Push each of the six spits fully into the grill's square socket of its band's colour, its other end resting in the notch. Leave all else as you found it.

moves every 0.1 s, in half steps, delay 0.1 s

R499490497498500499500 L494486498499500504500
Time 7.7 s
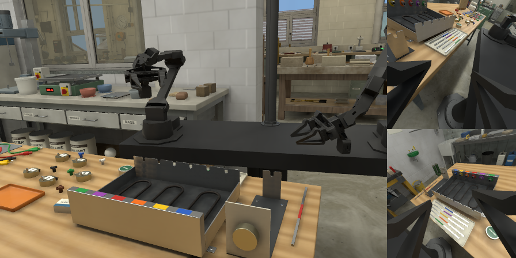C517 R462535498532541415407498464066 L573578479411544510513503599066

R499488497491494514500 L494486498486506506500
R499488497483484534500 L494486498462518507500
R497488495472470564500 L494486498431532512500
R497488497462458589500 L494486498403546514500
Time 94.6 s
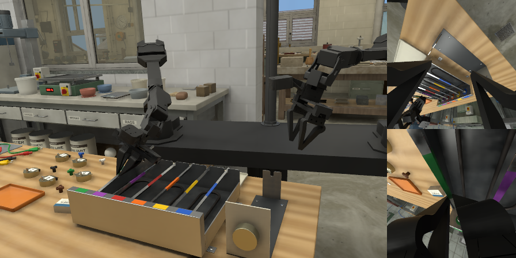C517 R437585444438575477577554467006 L555562421469595497496496400065

R499480489
R493480483
R491478482
R488480484
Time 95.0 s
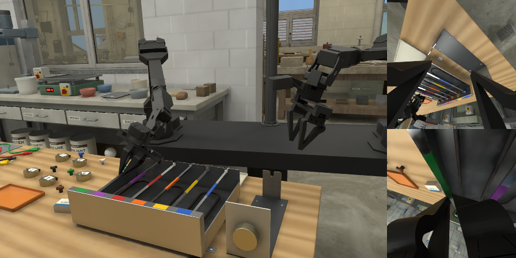C517 R438585444437570466578555469006 L555562421469595497496496400065

R488480484
hold
R493480483496500501500
hold
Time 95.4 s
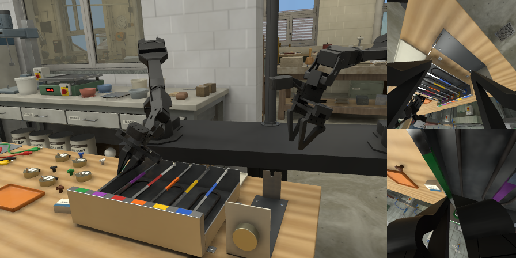C517 R437585444437570466578555468006 L555562421469595497496496400065

R496480486
R495480488
R494478486
R491476482
R488474479
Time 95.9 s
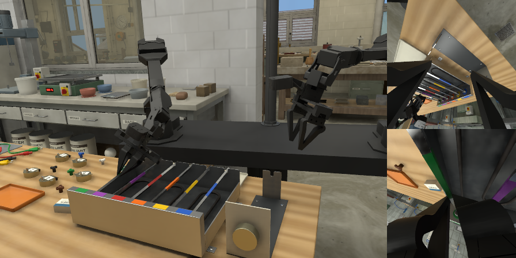C517 R437585443437570466578555469006 L555562421469595497496496400065

R486474477
R486476477
R488478477
hold
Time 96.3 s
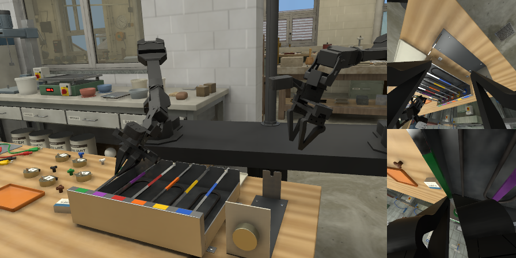C517 R436584442437570466578555469006 L555562421469595497496496400065

hold
hold
hold
R497488489491500503500
R500496487486500506500
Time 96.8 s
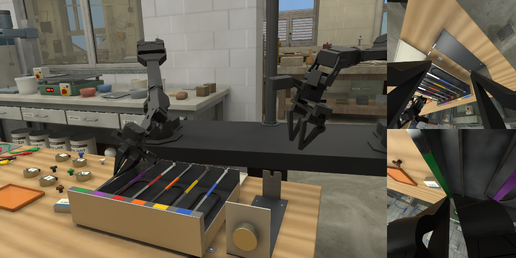C517 R435584441437570466578555469006 L555562421469595497496496400065

R496496480483500507500
R489492476483500507500
R485488474
R484484476
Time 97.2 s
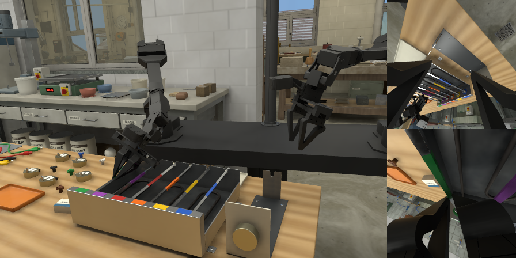C517 R435586439435566462576555465006 L555562421469595497496496400065

R485482481
hold
hold
R485480481493500502512
hold
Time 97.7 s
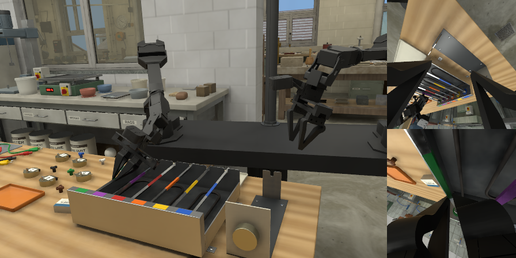C517 R434586438434565462576555465006 L555562421469595497496496400065

hold
hold
R500470487
R510454487492498500500
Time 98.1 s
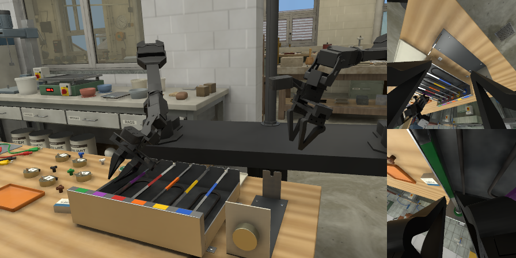C517 R433586437434564461575556464018 L555562421469595497496496400065

R519432487490498497500
R527406487490498497503
R528380505490498497515
R524370539492500498500
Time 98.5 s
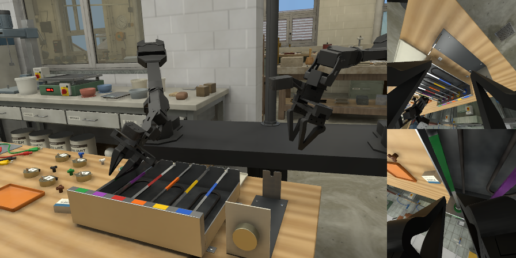C517 R435582438434565462575556465031 L555562421469595497496496400065

R515370572492500498513
R513382600
R511400600494500498505
R512418583
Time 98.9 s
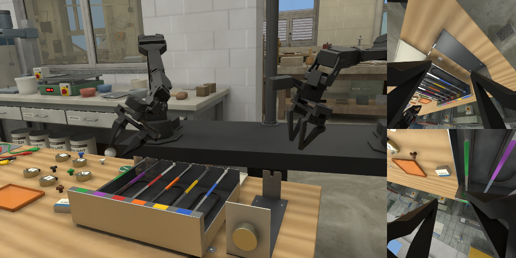C517 R437566448435565462576555465050 L555562421469595497496496400065

R509440557
hold
R504470514496498501500
R503476505
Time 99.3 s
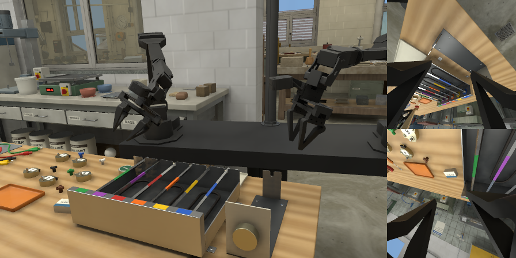C517 R438560457435565462576554464050 L555562421469595497496496400065

hold
hold
hold
hold
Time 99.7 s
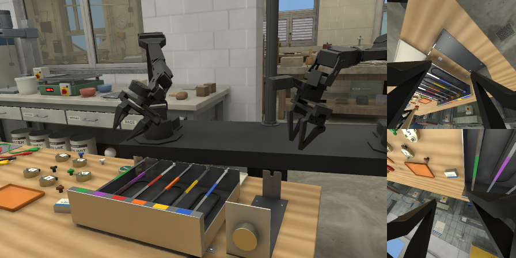C517 R438560458435565462576555464050 L555562421469595497496496400065

hold
hold
hold
hold
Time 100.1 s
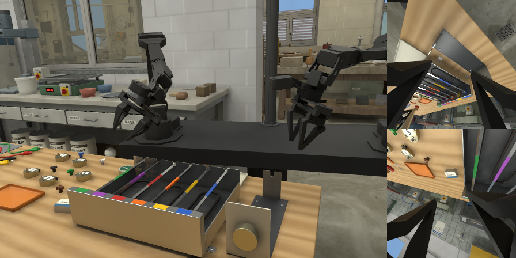C517 R438560458435565462576555464050 L555562421469595497496496400065

done
